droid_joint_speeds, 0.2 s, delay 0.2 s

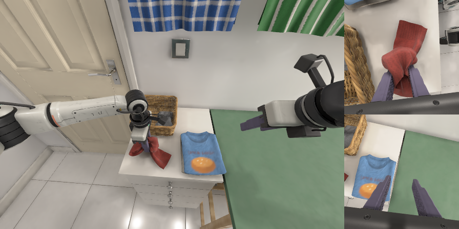R joints 92 72 -73 143 -103 91 69, 401 -255 1042, 50 0 -87, 0 -100 0, 51. L joints 77 30 -91 96 -102 84 -27, 457 110 837, 0 0 -100, -100 7 0, 29. Torso joints 372. Base. Head 0 45. Camera 151 0 1344, 71 0 -71, 0 -100 0

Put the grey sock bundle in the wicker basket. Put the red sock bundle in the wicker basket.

[0.00, 0.00, 0.00, 0.00, 0.00, 0.00, 0.00, 0.60, -0.08, 0.11, -0.04, -0.03, -0.06, -0.10, -0.11, 0.79, 0.000, 0.000, 0.000, 0.00, 0.00, 0.00]
